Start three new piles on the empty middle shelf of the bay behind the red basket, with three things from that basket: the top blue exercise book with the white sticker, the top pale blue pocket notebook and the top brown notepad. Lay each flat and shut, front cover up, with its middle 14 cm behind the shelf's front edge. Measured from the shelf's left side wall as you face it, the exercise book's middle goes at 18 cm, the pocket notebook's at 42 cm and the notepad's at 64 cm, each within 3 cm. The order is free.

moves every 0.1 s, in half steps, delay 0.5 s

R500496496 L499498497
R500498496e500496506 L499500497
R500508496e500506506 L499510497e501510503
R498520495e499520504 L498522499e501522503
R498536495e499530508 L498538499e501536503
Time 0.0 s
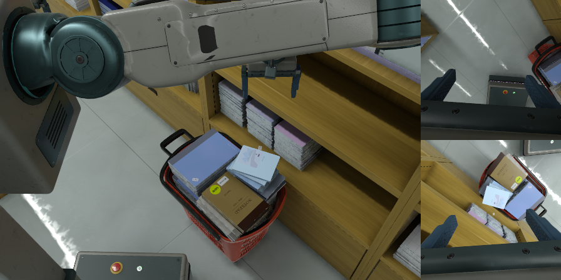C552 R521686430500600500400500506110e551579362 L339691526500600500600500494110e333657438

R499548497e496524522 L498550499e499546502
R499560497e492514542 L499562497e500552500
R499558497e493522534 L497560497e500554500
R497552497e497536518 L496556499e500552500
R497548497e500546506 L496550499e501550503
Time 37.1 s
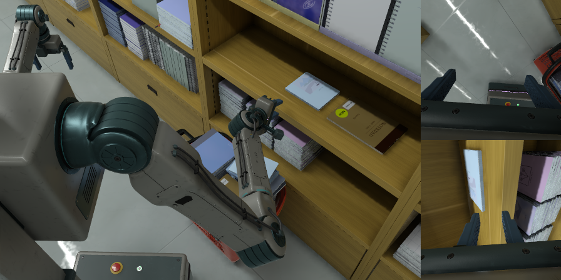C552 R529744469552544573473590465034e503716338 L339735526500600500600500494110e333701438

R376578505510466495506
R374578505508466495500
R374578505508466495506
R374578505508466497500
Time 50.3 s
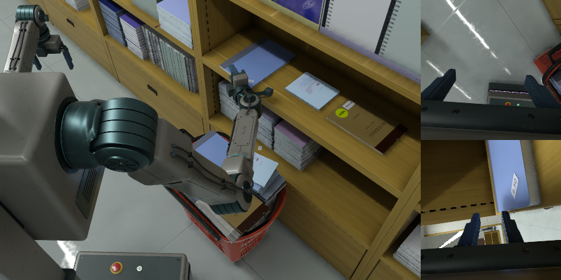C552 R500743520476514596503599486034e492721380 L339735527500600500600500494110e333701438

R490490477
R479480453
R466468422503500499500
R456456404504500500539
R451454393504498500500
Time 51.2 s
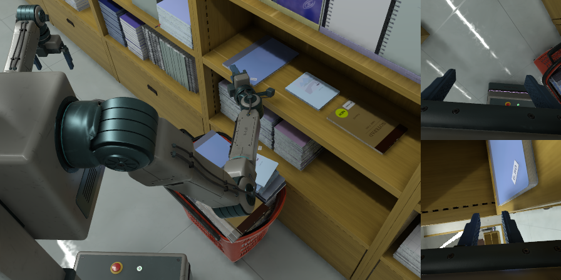C552 R498740512476514596503599487034e495722368 L339735527500600500600500494110e333701438

hold
R496494494
hold
hold
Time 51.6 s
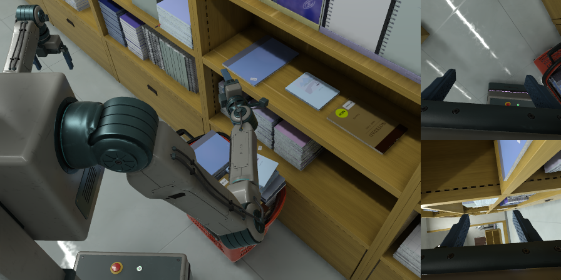C552 R490734496475512596503599488080e499720351 L339735526500600500600500494110e333701438

hold
hold
hold
hold
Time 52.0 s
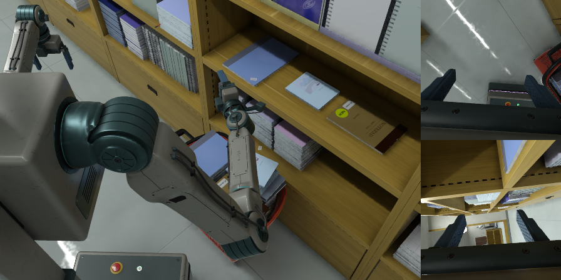C552 R489732492475512596503599489080e499720349 L339735526500600500600500494110e333701438

hold
hold
hold
hold
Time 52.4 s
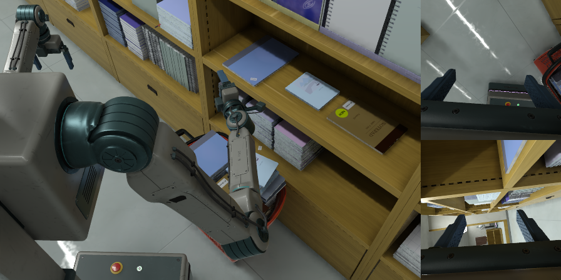C552 R489732492475511596503599489080e499720349 L339735526500600500600500494110e333701438

hold
hold
hold
hold
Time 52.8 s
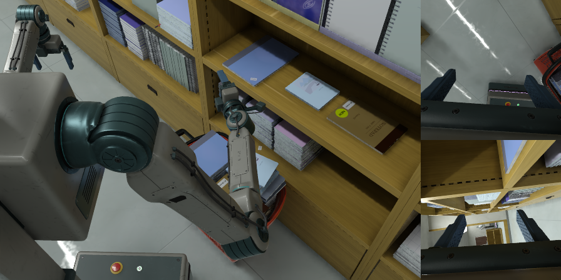C552 R489732492475511596503599489080e499720349 L339735526500600500600500494110e333701438

done
